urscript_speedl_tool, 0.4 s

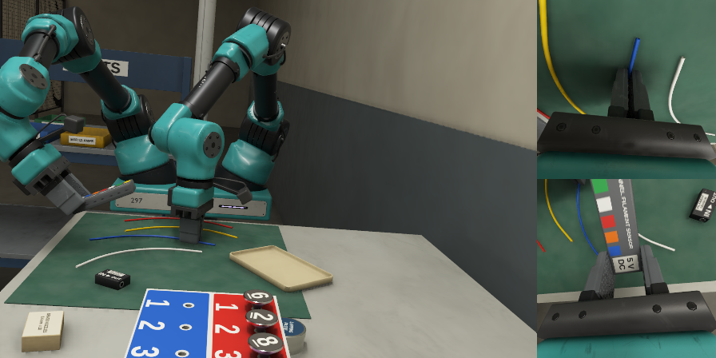R -312 254 879, 72 69 9, 12 1 -99, 34. L -121 335 984, 0 100 0, -24 0 -97, 3. Camera 347, 2 20 98, 99 -10 0

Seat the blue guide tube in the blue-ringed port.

speedl(in_tool([0.000, 0.000, 0.000, 0.00, 0.00, 0.00]), a=5) # right
rq_move(255) # right
speedl(in_tool([-0.061, -0.010, -0.146, -0.01, -0.02, 0.61]), a=5) # left
rq_move(255) # left
